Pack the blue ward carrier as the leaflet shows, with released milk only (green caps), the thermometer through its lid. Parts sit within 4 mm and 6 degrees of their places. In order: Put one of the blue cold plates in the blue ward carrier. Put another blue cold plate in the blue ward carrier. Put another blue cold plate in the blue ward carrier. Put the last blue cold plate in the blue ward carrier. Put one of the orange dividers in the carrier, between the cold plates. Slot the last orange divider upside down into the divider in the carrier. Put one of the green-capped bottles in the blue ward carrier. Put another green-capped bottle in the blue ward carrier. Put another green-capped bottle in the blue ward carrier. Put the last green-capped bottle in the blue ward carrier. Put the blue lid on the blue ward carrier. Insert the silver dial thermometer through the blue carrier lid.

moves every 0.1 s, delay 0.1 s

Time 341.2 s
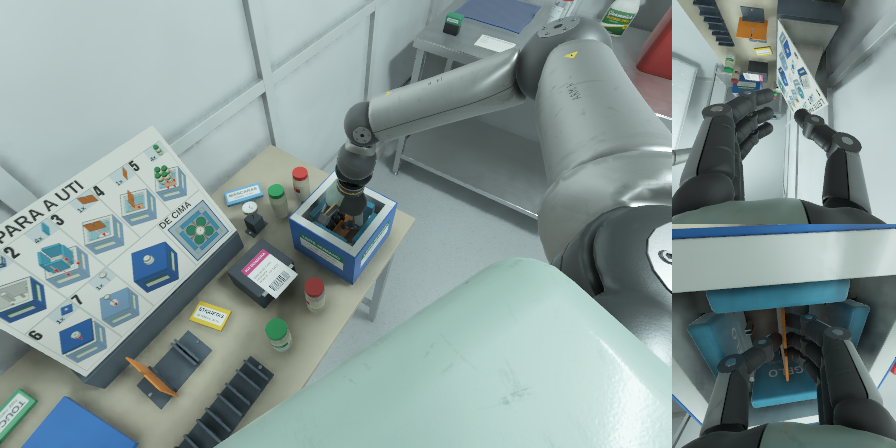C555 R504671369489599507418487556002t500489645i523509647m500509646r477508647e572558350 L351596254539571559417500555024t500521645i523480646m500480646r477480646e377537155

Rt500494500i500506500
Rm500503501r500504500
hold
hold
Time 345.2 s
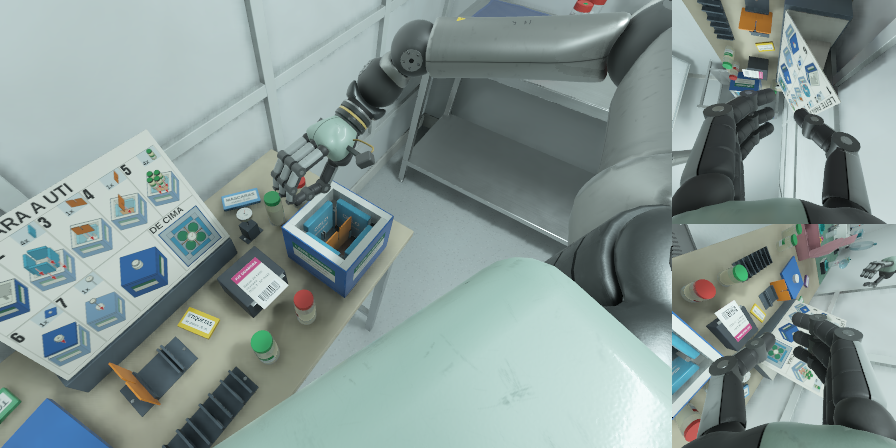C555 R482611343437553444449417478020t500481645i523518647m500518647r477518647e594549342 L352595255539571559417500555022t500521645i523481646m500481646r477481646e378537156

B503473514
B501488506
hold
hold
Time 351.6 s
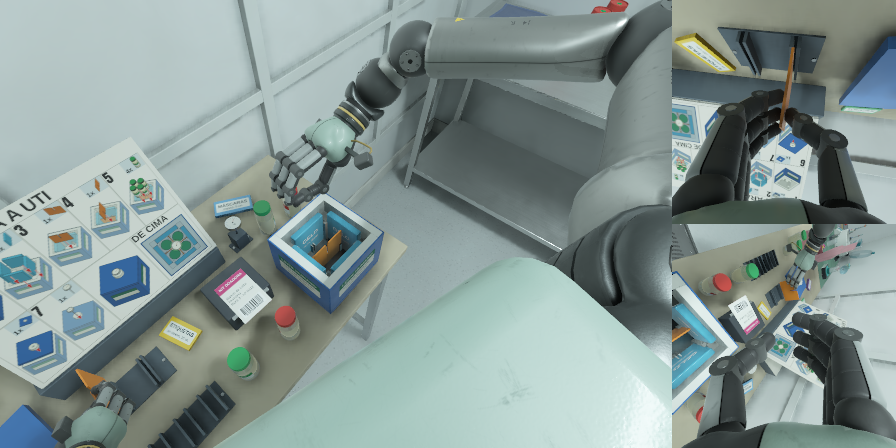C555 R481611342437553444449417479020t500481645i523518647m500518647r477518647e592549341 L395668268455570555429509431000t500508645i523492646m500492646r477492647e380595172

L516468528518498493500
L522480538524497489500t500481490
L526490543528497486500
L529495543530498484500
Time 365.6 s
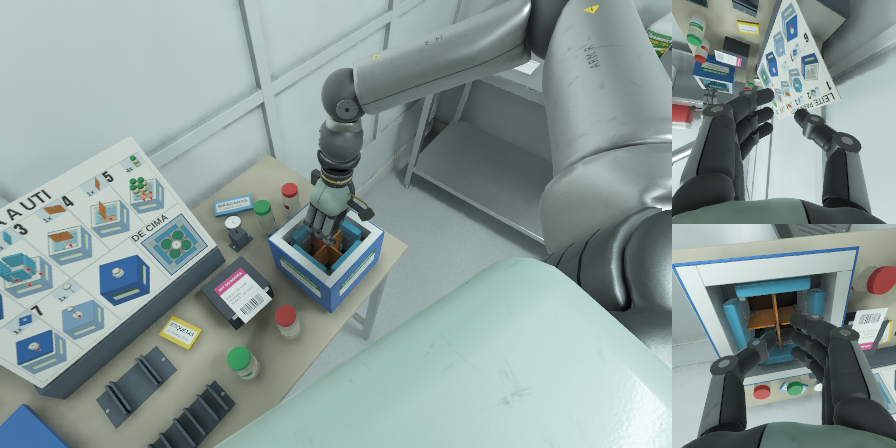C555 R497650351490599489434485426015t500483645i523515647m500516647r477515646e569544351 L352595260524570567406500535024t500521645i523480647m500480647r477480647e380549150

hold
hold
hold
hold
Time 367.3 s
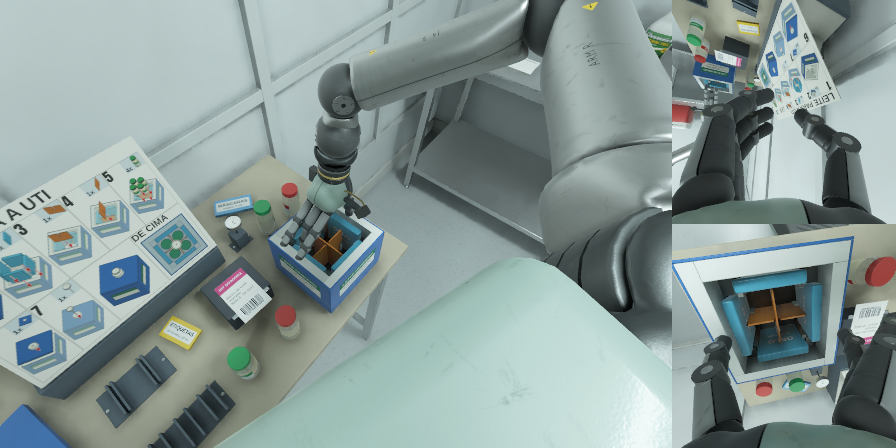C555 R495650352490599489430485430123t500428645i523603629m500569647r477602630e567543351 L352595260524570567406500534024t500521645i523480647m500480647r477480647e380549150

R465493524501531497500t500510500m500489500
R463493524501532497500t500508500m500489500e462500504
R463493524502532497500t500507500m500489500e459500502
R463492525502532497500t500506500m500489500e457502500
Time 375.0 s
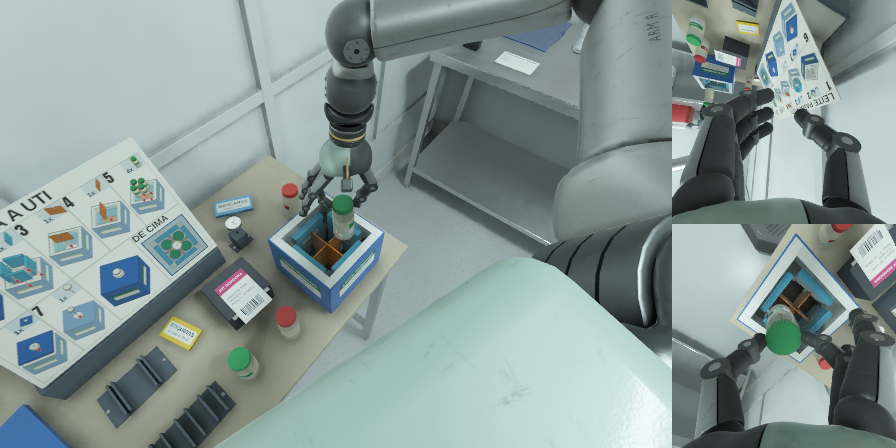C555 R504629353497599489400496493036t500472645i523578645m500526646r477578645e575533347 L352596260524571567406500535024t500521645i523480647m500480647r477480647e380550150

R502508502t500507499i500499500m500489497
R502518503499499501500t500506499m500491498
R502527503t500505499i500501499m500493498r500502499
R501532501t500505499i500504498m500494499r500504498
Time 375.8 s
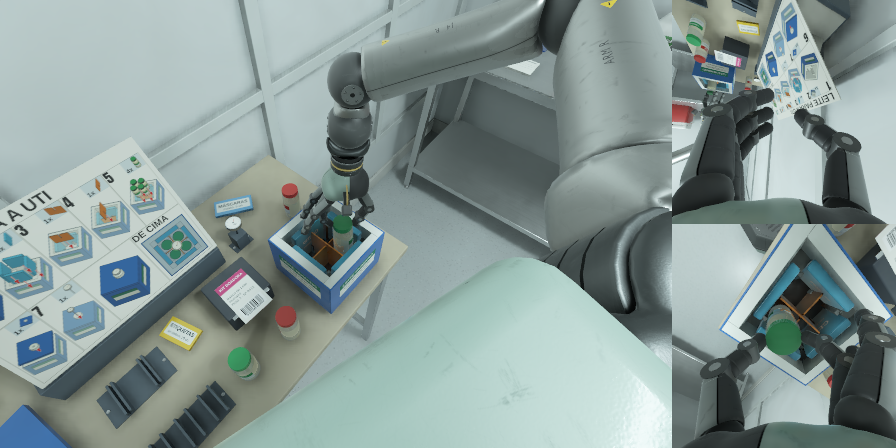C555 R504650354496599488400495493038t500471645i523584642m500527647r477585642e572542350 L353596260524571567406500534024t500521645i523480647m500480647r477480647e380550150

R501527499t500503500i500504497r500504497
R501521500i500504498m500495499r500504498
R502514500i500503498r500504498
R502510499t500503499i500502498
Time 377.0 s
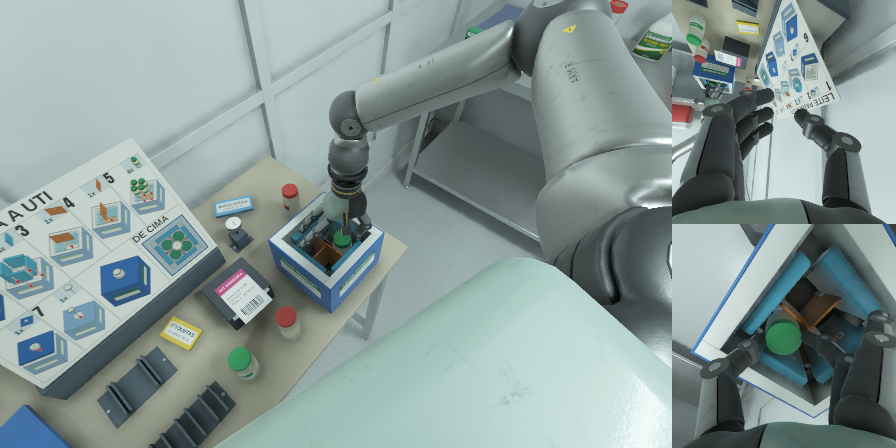C555 R504663354496599488400495493039t500471645i523593637m500527647r477592637e568550351 L352596260524570567406500534024t500521645i523480647m500480647r477480647e380550150

Rm500501500
Rt500499500
Rt500498500m500501500
Rm500502500
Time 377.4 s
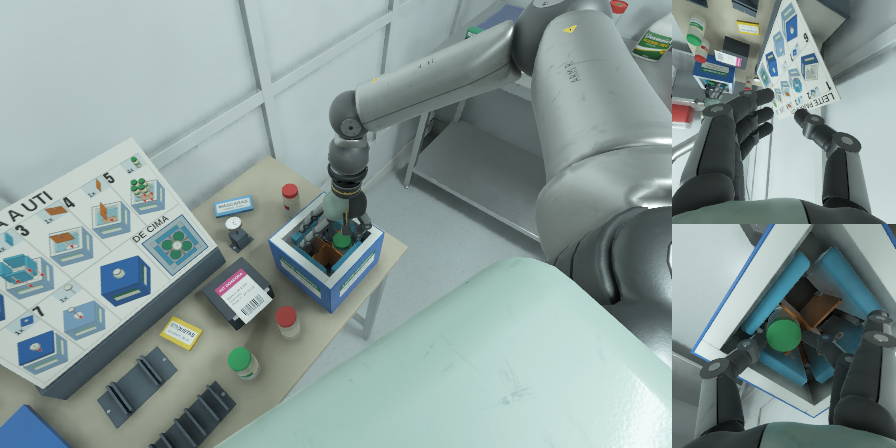C555 R504663354496599488400495493040t500470645i523593637m500528647r477592637e568550351 L353596260524570567406500535024t500521645i523480647m500480647r477480647e380550150

Rt500497500
Rm500501500
R502493500t500497500
R502482500t500497500
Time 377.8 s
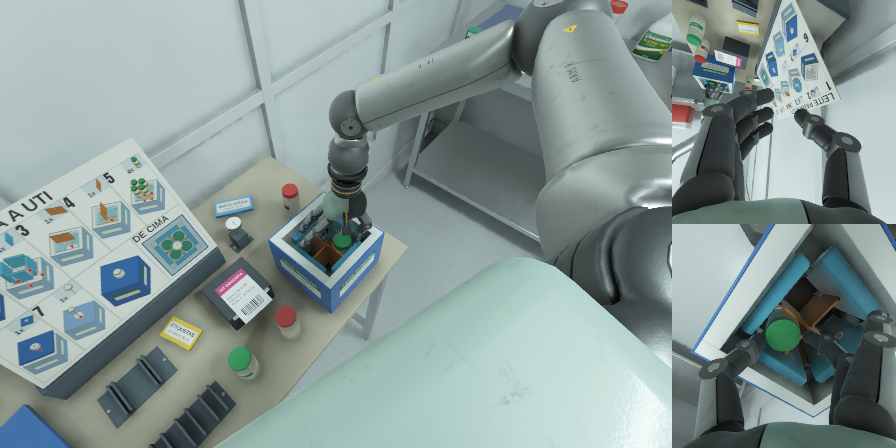C555 R504662354496599488400495493043t500469645i523593637m500530647r477592637e568549351 L352596260524570567406500534024t500521645i523480647m500480647r477480647e380550150

R499471496500498500500t500496500i500502498m500503500r500502499
R494464491500493501500t500494500i500505496m500506500r500506496e500479498
R487468482501484501500i500507494r500507494 Le499502503
R478482470501475501500i500507494r500506495
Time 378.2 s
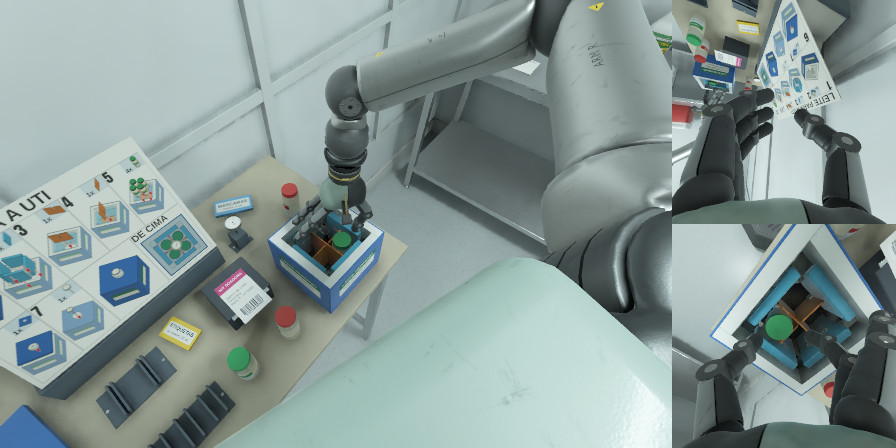C555 R502649351496599488401494485051t500465645i523595635m500533647r477596635e569543350 L352595260524571567406500535024t500521645i523480647m500480647r477480647e379549150

R473494463501469502500i500505495r500505496
R471498461501467502500i500504497
R471497462502466503500r500502499
R473497461501466503500
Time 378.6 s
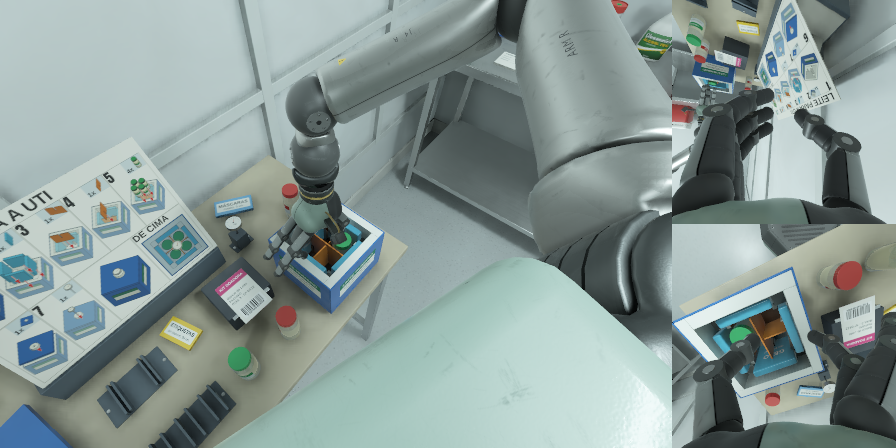C555 R490647336499599490419493442055t500462645i523602629m500535647r477602630e557539352 L352596260524570567406500535024t500521645i523480647m500480647r477480647e380550150

R473496461501467503500
R472496461501467502500r500501499e451494495
R472497461501466502500r500502498e450493492
R471497462500467502500e451495489
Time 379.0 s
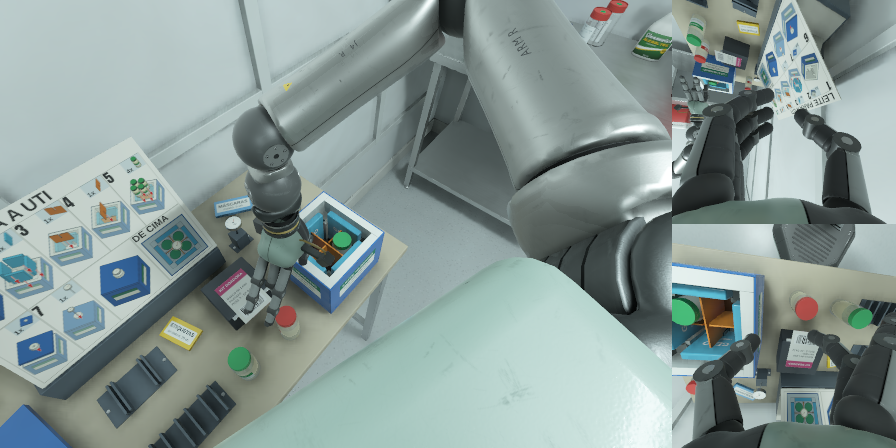C555 R477646320501600492457493410055t500462645i523603629m500536647r477601631e538537352 L353595260524571567406500534024t500521645i523480647m500480647r477480647e380550150

R472496462500467502500e453497487
R473497462500467502500e452497483
R473499461500467502500e451497479
R472503461500467502500e452499476
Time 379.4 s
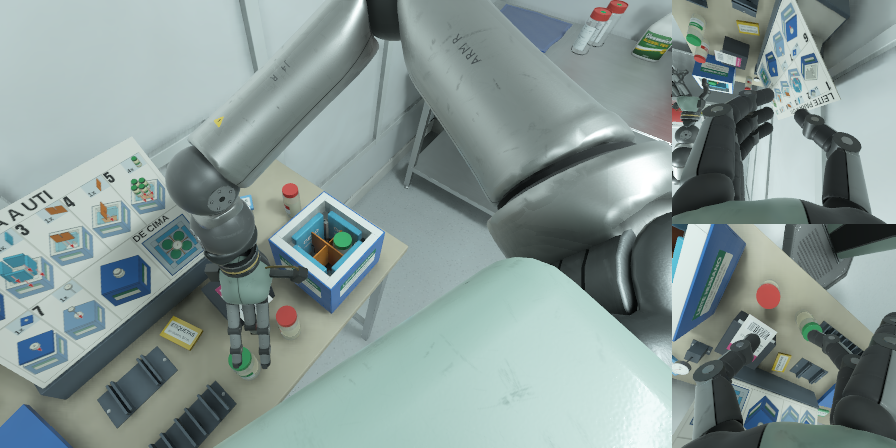C555 R465645303503600493506493400055t500462645i523603629m500536647r477601631e518535346 L353596260524570567406500535024t500521645i523480647m500480647r477480647e380550150

R475514464500469502500
R480529470500474501500
R488535480500483501500
R495532490500492501500
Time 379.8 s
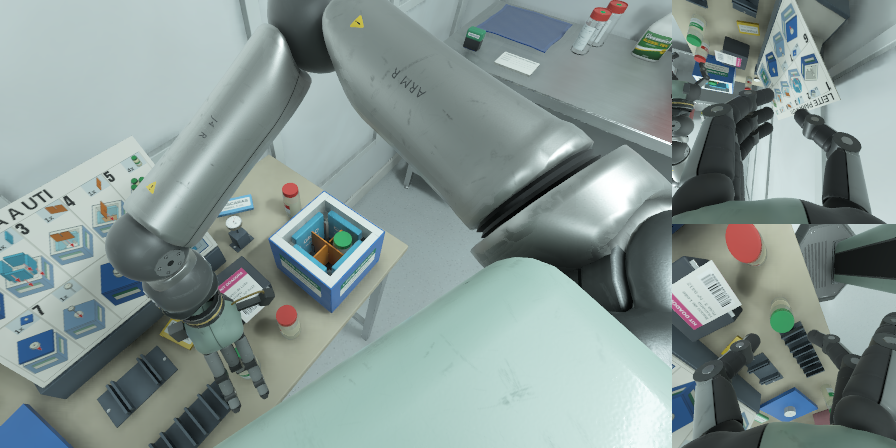C555 R454653289504600495547493412055t500462645i523603629m500536647r477601631e498538336 L353595260524570567406500534024t500521645i523480647m500480647r477480647e380550151

R501520498
R503508499
R502501500
hold
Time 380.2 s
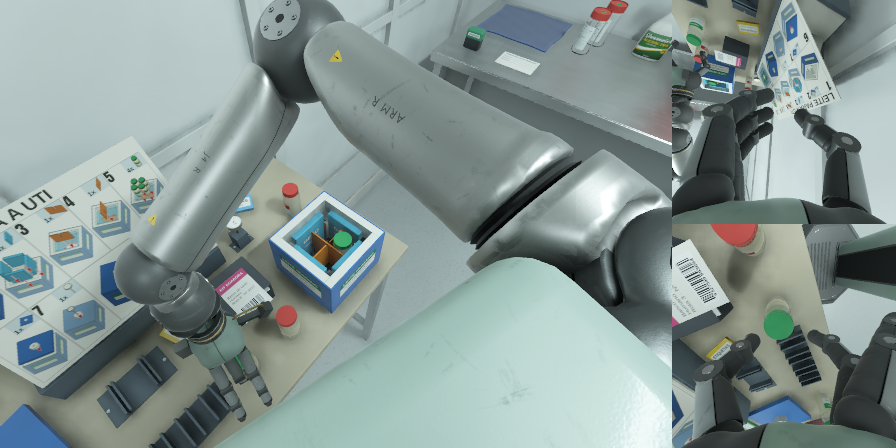C555 R454661288504600495551494414055t500462645i523603629m500536647r477601631e494545333 L353595260524571567406500535024t500521645i523480647m500480647r477480647e380550150

hold
hold
hold
hold
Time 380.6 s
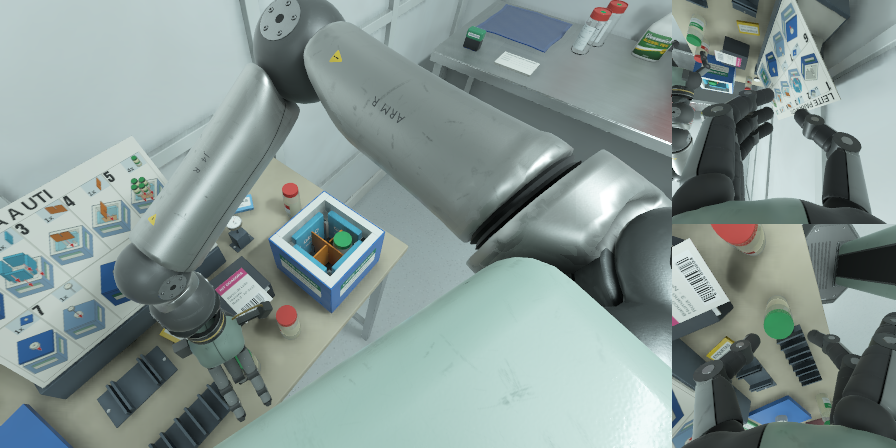C555 R454661288504600495550494414055t500462645i523603629m500536647r477601631e494545334 L353595260524570567406500534024t500521645i523480647m500480647r477480647e380550151

R501499500
R501499500
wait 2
R501508502
R501516503500499501500
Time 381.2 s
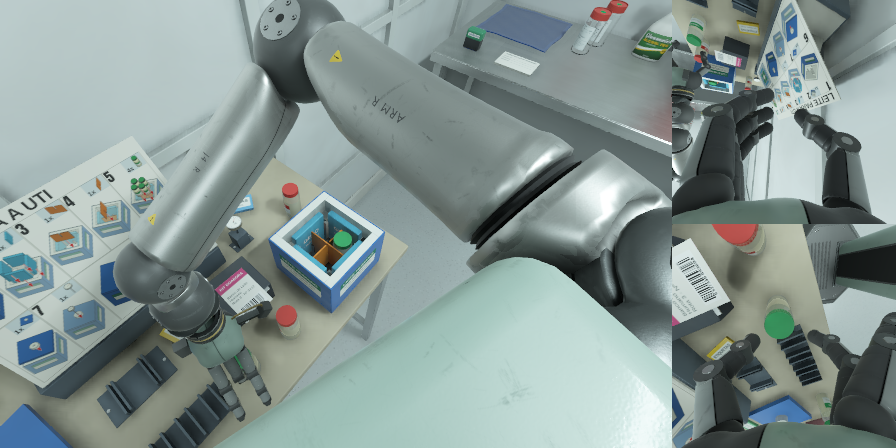C555 R453662288504600495550494414055t500462645i523603629m500536647r477601631e494546334 L353595260524570567406500535024t500521645i523480647m500480647r477480647e380550151

R502519501
R502518500
R502510499
R502503499
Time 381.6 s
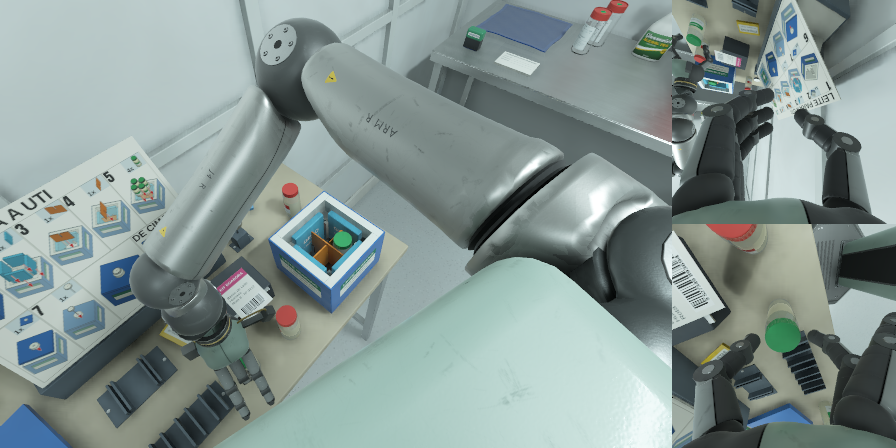C555 R453669289503600495551494414055t500462645i523603629m500536647r477601631e493551333 L353595260524571567406500534024t500521645i523480647m500480647r477480647e380550151

hold
Rt500502500m500498500r500502498
Rt500505500m500494500
Rt500509500m500491500
Rt500510500m500494500
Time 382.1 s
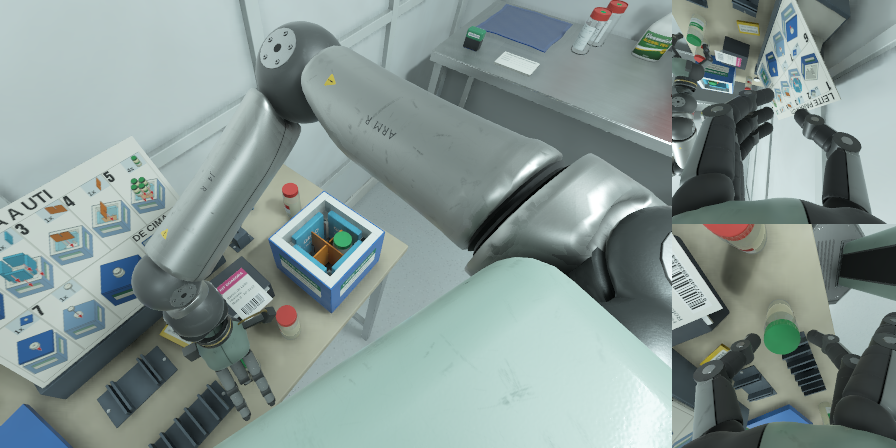C555 R454669289503600495551494414052t500464645i523603629m500534647r477600631e493552333 L353595260524570567406500534024t500521645i523480647m500480647r477480647e380550151

Rt500505500m500494500
Rt500505500
Rt500503499m500493498r500502498
Rt500507498i500496503m500487496r500499501
R501498500t500510497i500493506m500482494r500495504e497496499
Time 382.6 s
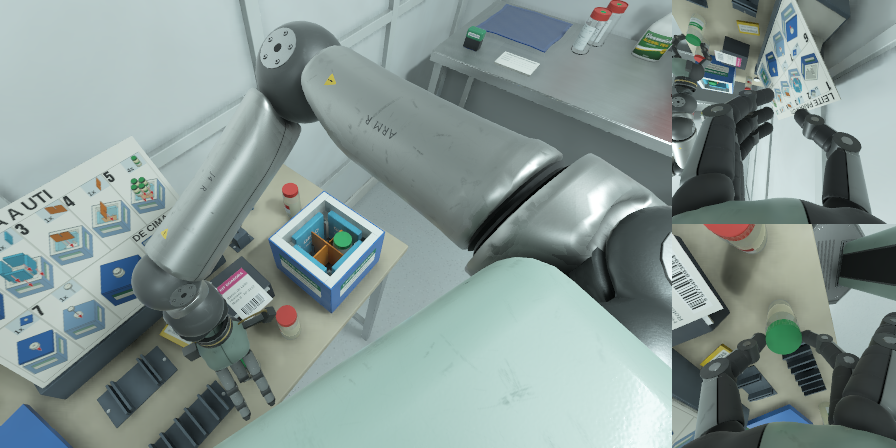C555 R454669289503600495551494414039t500471645i523603629m500527647r477600632e493552333 L353595260524570567406500535024t500521645i523480647m500480647r477480647e380550151

R501489500m500484495r500493505
R501477500t500512497i500494505m500483495r500493505
R502463501i500494505r500493505
R503453504500501500500i500494505r500493504
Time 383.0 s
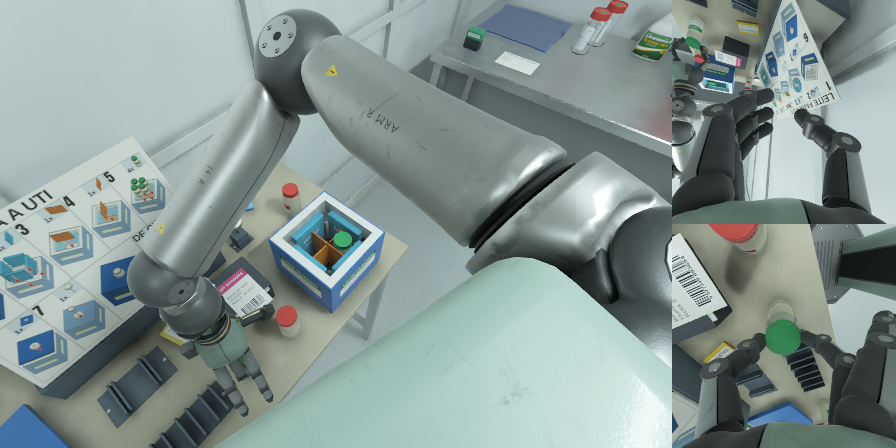C555 R454665289503600495551494414037t500471645i523596635m500526646r477593637e494548334 L353595260524570567406500535024t500521645i523480647m500480647r477480647e380550151

R506449509500502500500r500493504
R509450513500503500500e522462508
R513453521500504500500i500499501r500494503
R516458527500505499500
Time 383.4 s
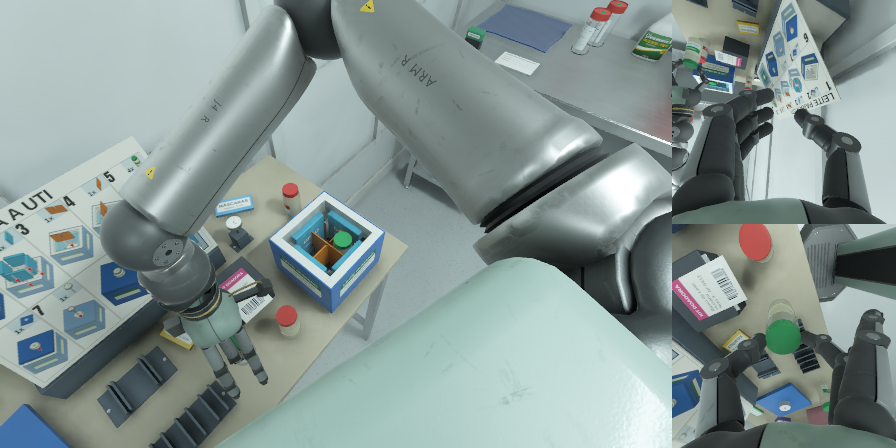C555 R455644292502600495549495413036t500471645i523589640m500526646r477585641e501533337 L353595260524570567406500535024t500521645i523480647m500480647r477480647e380550151

R520467534500506499500r500495503
R523473539500507500500r500496502
R526482542500508500500
R526489544500508500500e540492510
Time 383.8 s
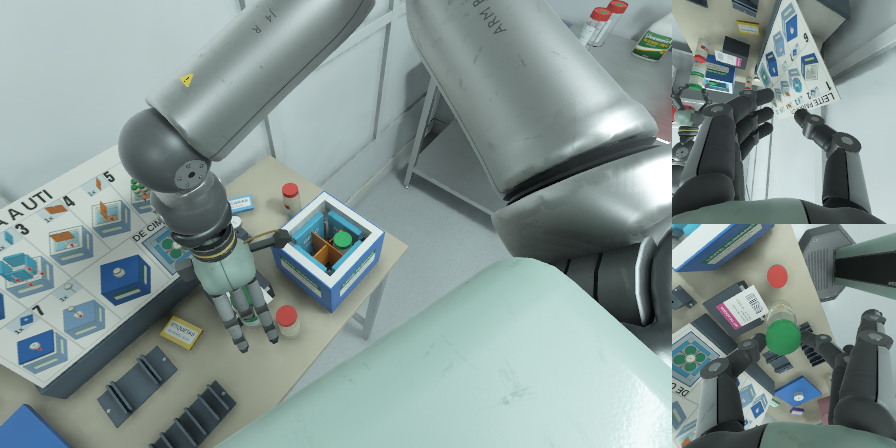C555 R463629307502600495541494409036t500471645i523589640m500526646r477580645e519522343 L353595260524570567406500535024t500521645i523480647m500480647r477480647e380550151

R527495545500508500500e538495508
R527498545500508499500
R527501545501509499500
R527502546501509500500
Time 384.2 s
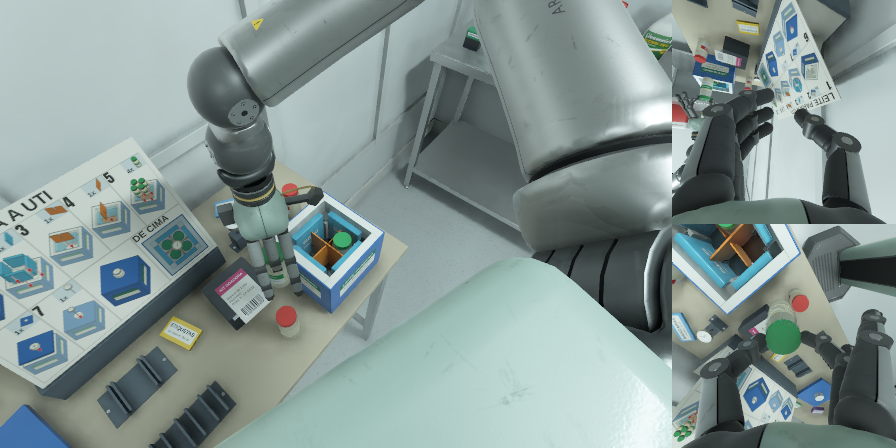C555 R474627326502600494530494405036t500471645i523589640m500526646r477578645e537521347 L353596260524570567406500535024t500521645i523480647m500480647r477480647e380550150

R527502546501508500500
R528502546501508500500
R527503544501508500500e523503500
R525502542501508500500e520507501
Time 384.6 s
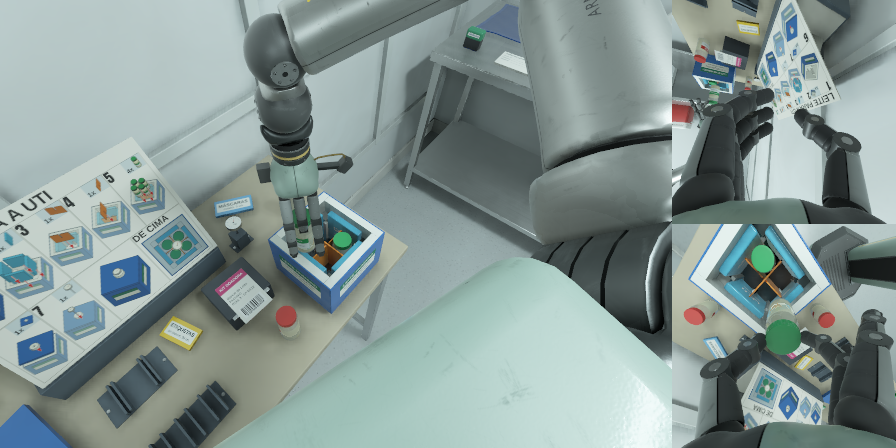C555 R485628346501600495517495402036t500471645i523589640m500526646r477578645e551523349 L353596260524570567406500535024t500521645i523480647m500480647r477480647e380550150

R519501533500506500500e516513503
R514501522500505500500
R508500511
hold
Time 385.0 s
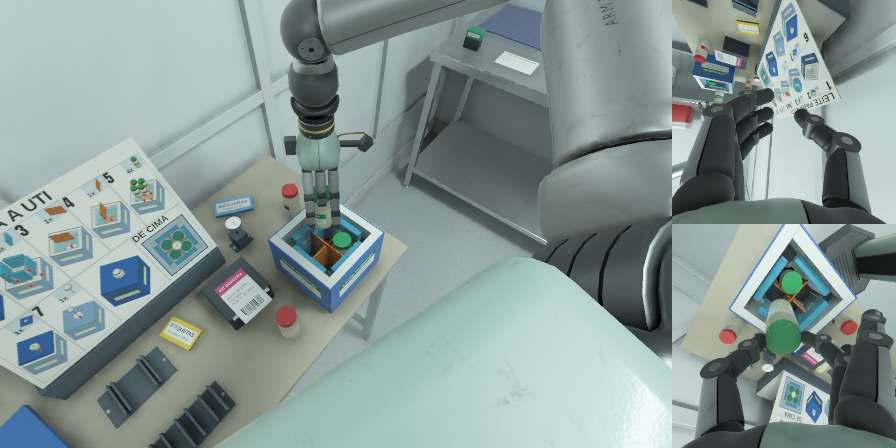C555 R493629361501600494507494400036t500471645i523589640m500526646r477578645e559527349 L352596260524570567406500535024t500521645i523480647m500480647r477480647e380550150

hold
hold
hold
hold
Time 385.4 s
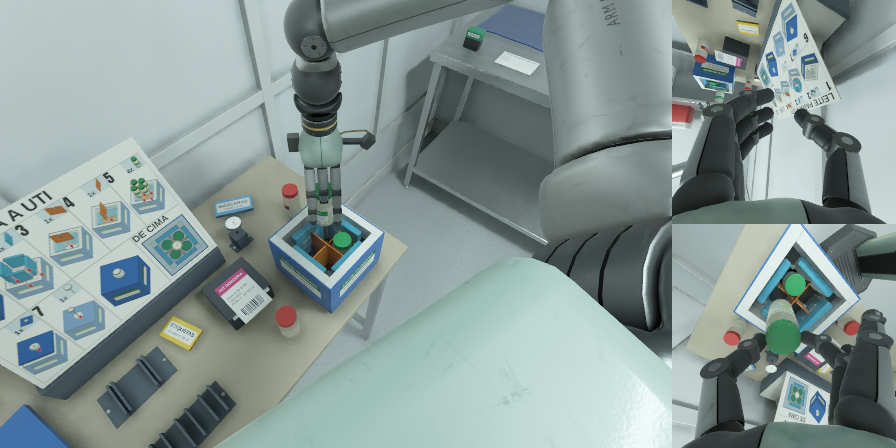C555 R494629362501600495507495400036t500471645i523589640m500526646r477578645e560527349 L353596260524570567406500534024t500521645i523480647m500480647r477480647e380550150

R502510501t500509498m500488497
R503521501501499501500t500507498m500490498
R503529500t500506499m500492499
R502532500t500505499i500501499m500493499r500502499
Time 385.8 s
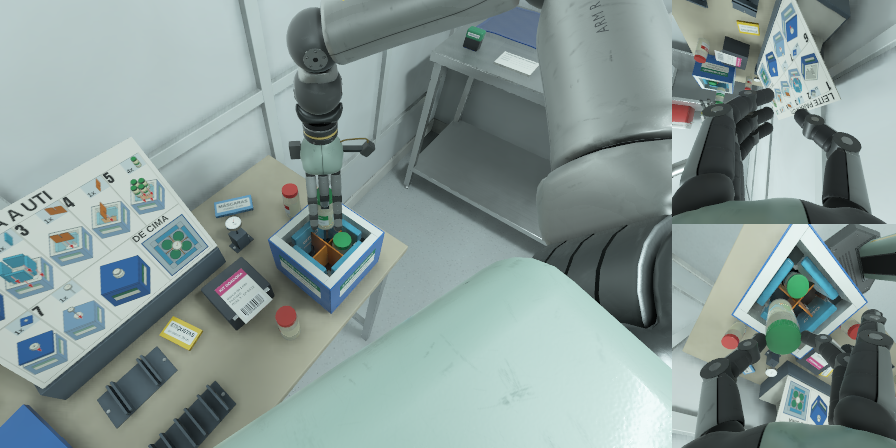C555 R494635362500600496508496400037t500471645i523589640m500526647r477578645e559529350 L353596260524570567406500534024t500521645i523480647m500480647r477480647e380550150

R502535499t500504499i500502498r500504498
R502536499i500503498m500493498r500506497e494528505
R502535500i500500499m500494498r500507496
R503535500t500503499i500499500r500507496
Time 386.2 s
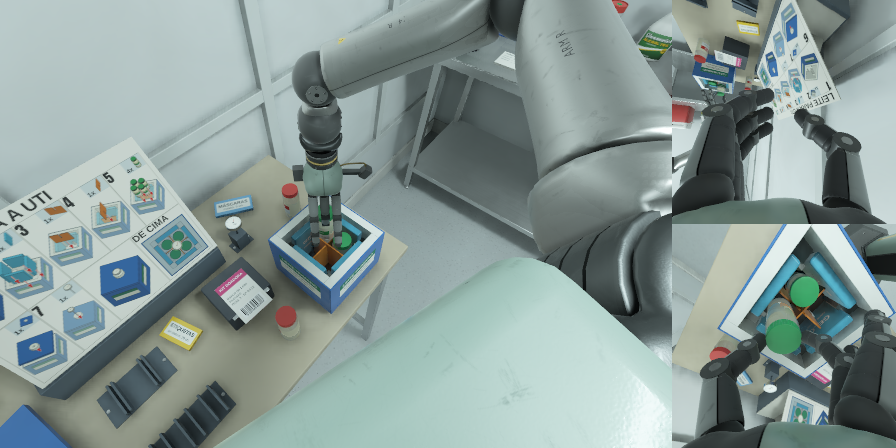C555 R494650362501600495508495400038t500471645i523591638m500527647r477582643e557539352 L353596260524571567406500534024t500521645i523480647m500480647r477480647e380550150

R502530499i500501499m500495499r500506497
R502524499i500501499r500505497
R501516499i500501499
R501510499r500502498
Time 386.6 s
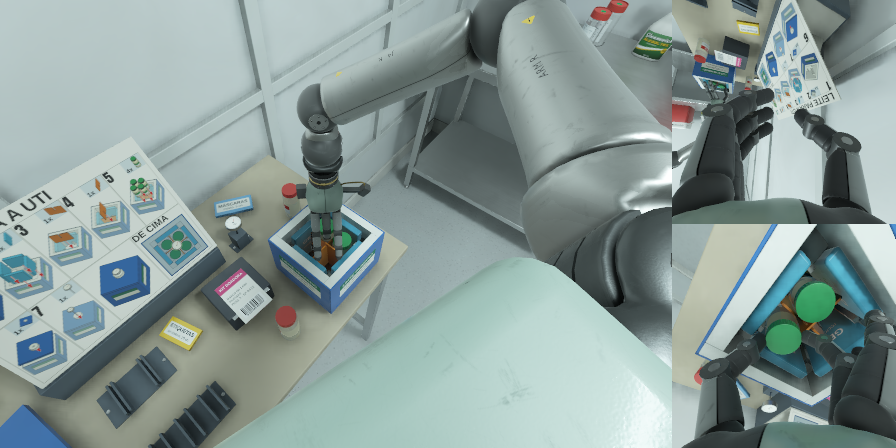C555 R495663362500600496508495400038t500471645i523590638m500527647r477589639e554547353 L353595260524571567406500534024t500521645i523480647m500480647r477480647e380550150

R502504500i500502499r500502499
R502501500r500502499
hold
hold
Rt500501500m500497500
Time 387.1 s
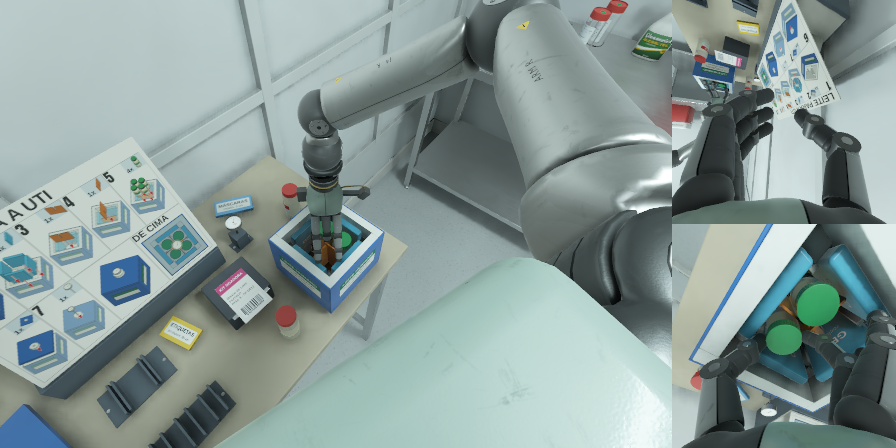C555 R495664362500600496508496400038t500471644i523592637m500527647r477592637e554549353 L353596260524570567406500535024t500521645i523480647m500480647r477480647e380550151

Rt500499500m500499500
Rm500501500
hold
Rt500498500m500501500
R502501500t500497501
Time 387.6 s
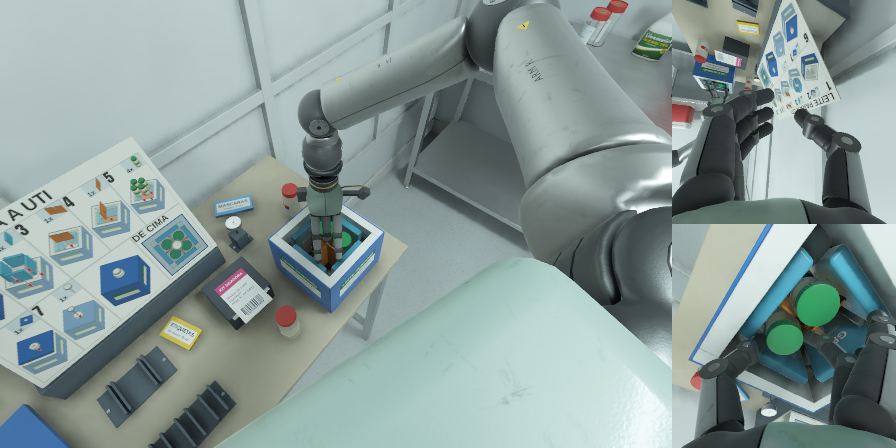C555 R495664362500600496508496400040t500472644i523592637m500529647r477592637e554549353 L353596260524570567406500535024t500521645i523480647m500480647r477480647e380550151

R502495500
R501485500t500496501
R500472499
R499461498500498500500
R494463492500490500500t500497500i500505496m500503500r500505496
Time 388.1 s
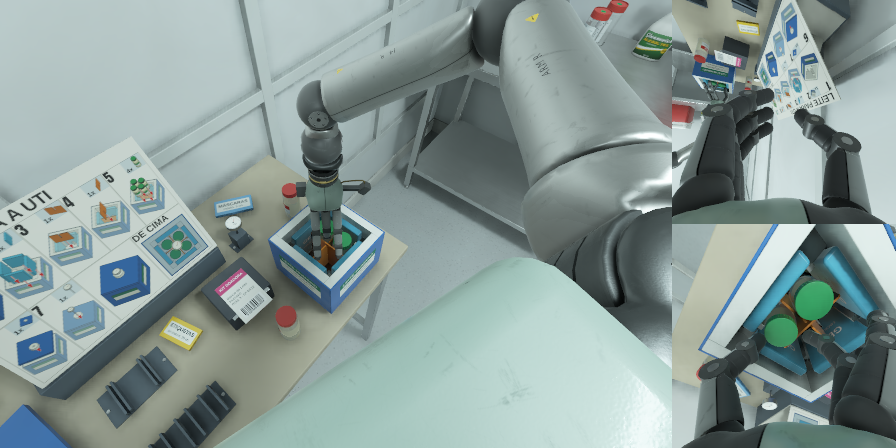C555 R494658362500600496508496400043t500469645i523592637m500530647r477592637e556546353 L353596260524571567406500535024t500521645i523480647m500480647r477480647e380550150

R485476483500479500500t500494500i500507494m500506499r500507494e484482499
R478487478500471500500i500508494r500508494e473485499
R475493476500468500500i500506495r500506495
R476495476500468500500m500502500r500504497
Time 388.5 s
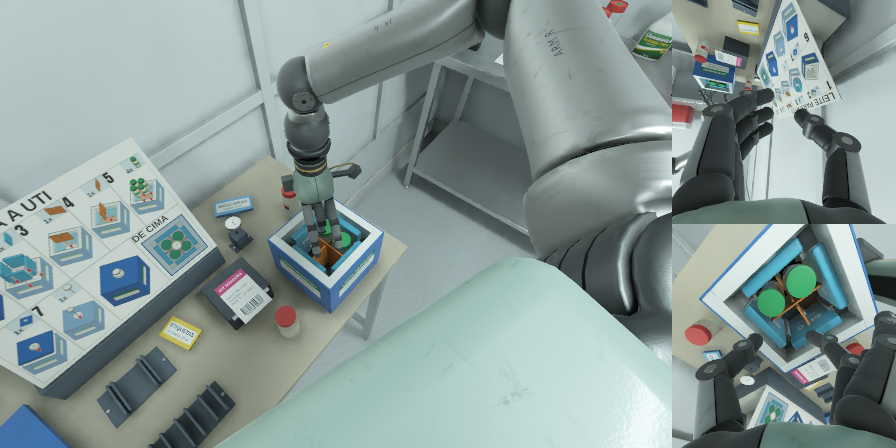C555 R488647356501600497534496406052t500465645i523599632m500534647r477598632e551538352 L352595260524570567406500534024t500521645i523480647m500480647r477480647e379550150

R477495476501468500500 L502498500
R478496476501468501500i500501499r500503497
R478496476500468501500i500501499r500502498
R477496476500468500500
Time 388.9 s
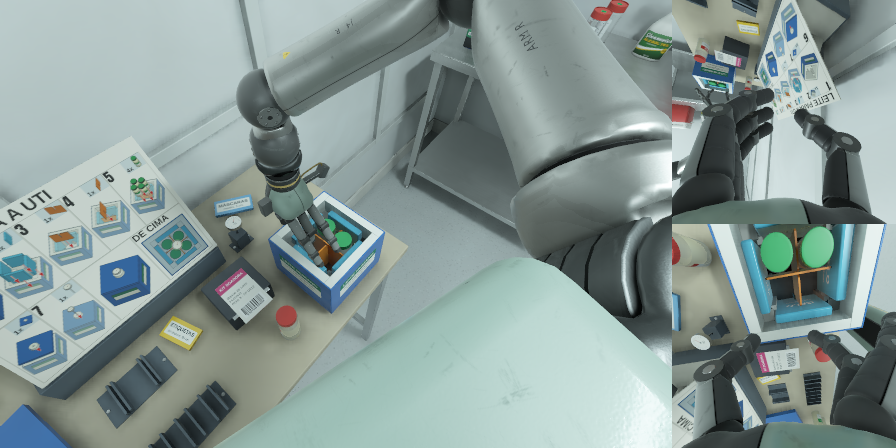C555 R478645346503600499574497433055t500463645i523602630m500536647r477602630e539534351 L353595260524570567406500534024t500521645i523480647m500480647r477480647e380550150

R476495477500468500500r500502498e464490490
R476495477500468500500
R477496477500469500500
R477496476499469499500
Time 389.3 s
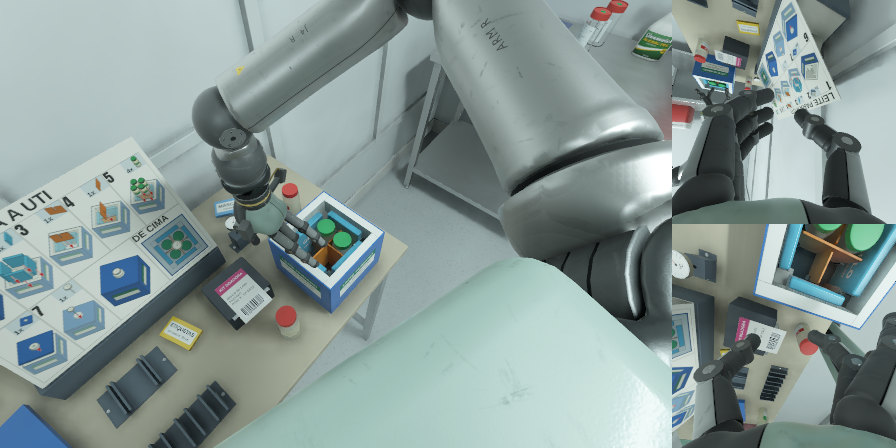C555 R467644336504600501597497476055t500463645i523602629m500536647r477601631e525531348 L353595260524570567406500534024t500521645i523480647m500480647r477480647e380550150

R477495476499468499500
R477495477500468499500
R477495476500468499500
R477497476499469500500
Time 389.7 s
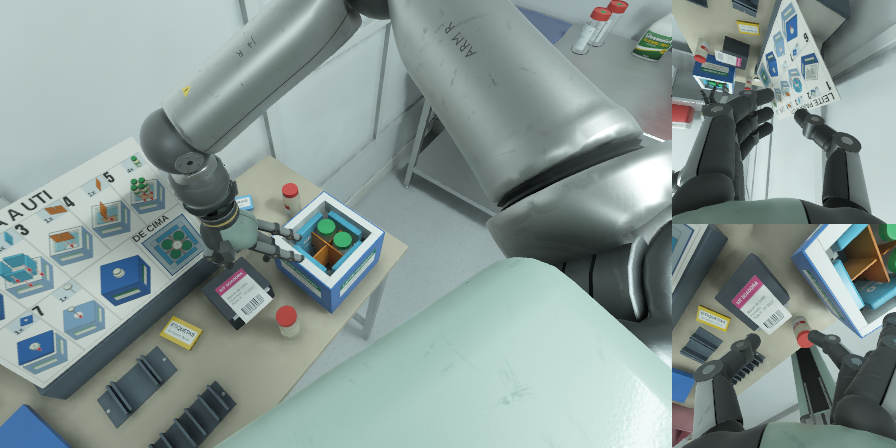C555 R456642326505600502597494523055t500463645i523602629m500536647r477601631e512528342 L353595260524571567406500534024t500521645i523480647m500480647r477480647e380550150

R477500477499469500500
R482506481500474499500e473498481
R490514488500485500500
R497514495500493500500
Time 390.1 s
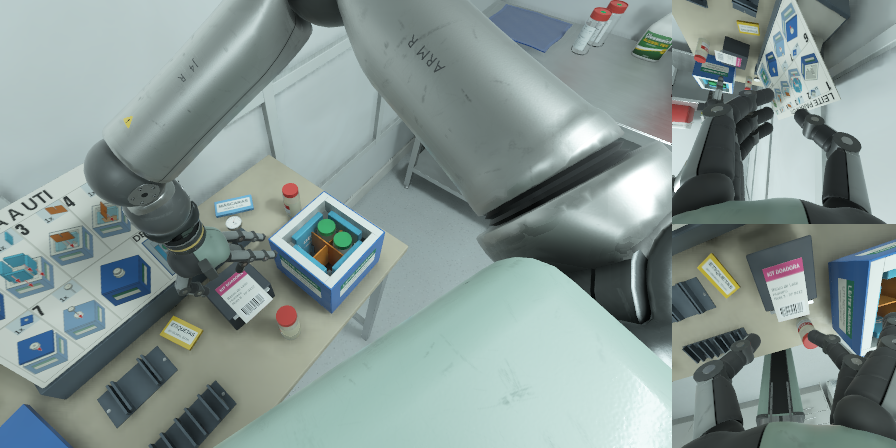C555 R446643317506600504577493563055t500463645i523602629m500536647r477601631e499526334 L353595260524570567406500534024t500521645i523480647m500480647r477480647e380550151

R501507499
hold
hold
hold
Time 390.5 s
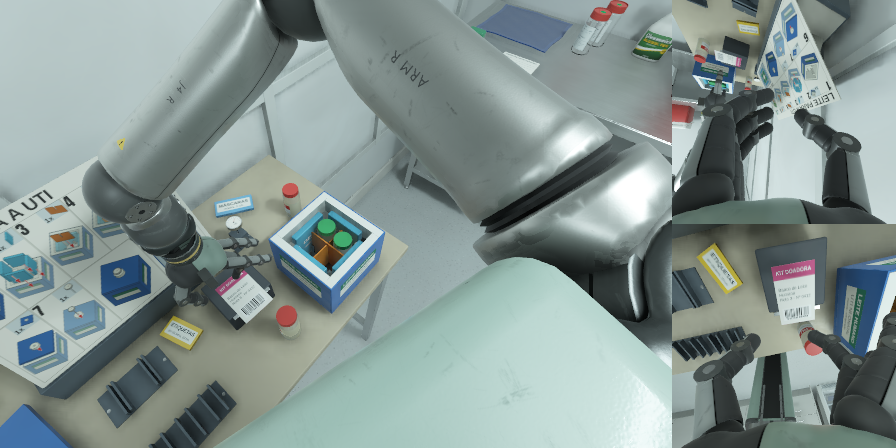C555 R445647316506600504573493568055t500463645i523602629m500536647r477601631e497528332 L353595260524571567406500534024t500521645i523480647m500480647r477480647e380550150

hold
hold
B497504503
B493512507
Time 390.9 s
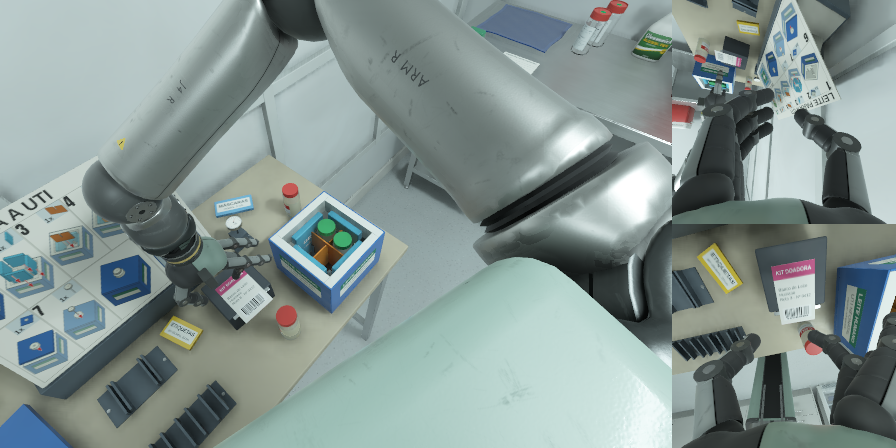C555 R445647315505600504573493567055t500463645i523602629m500536647r477601631e497528333 L353595260524570567406500534024t500521645i523480647m500480647r477480647e380550151

R501499498 B488522512
L499500494500500500500 B483530518
B478537523
B473544527
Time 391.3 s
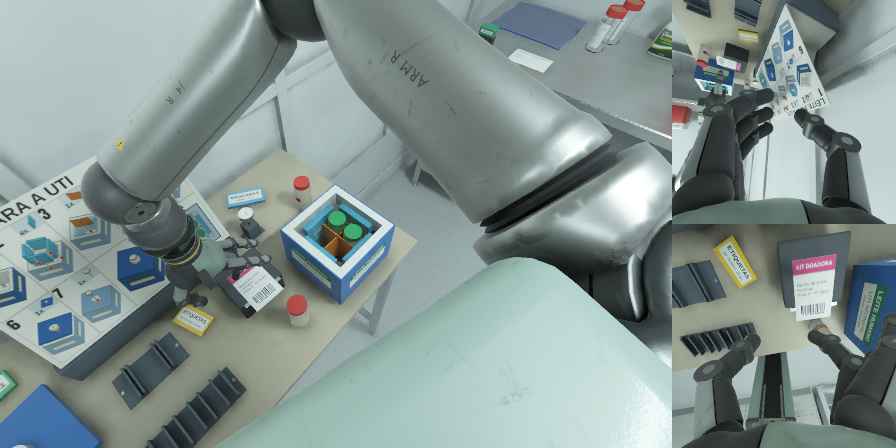C555 R444647314505600504574494567055t500463645i523602629m500536647r477601631e495528330 L353595259524571566406500535024t500521645i523480647m500480647r477480647e379550148

B471548529
B469551531
B467554533
L503498501 B466555533
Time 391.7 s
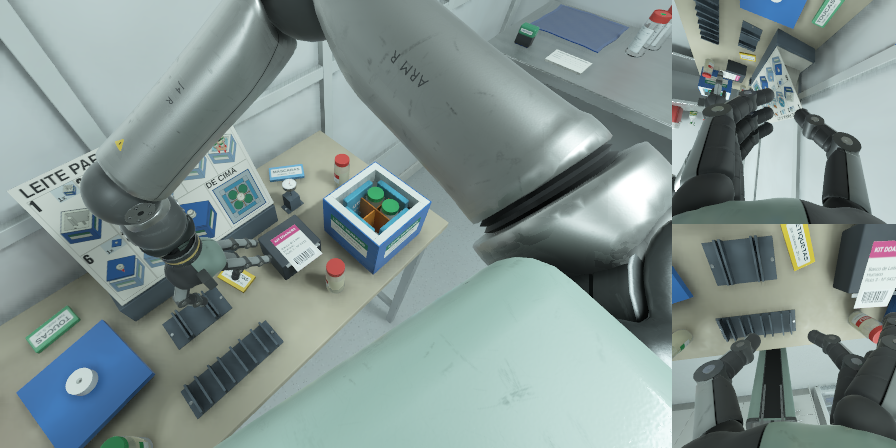C555 R445647315506600504573493567055t500463645i523602629m500536647r477601631e497528332 L353596260524571566406500535024t500521645i523480647m500480647r477480647e380550150

B466555534
B468552532
B470549530
B473544527
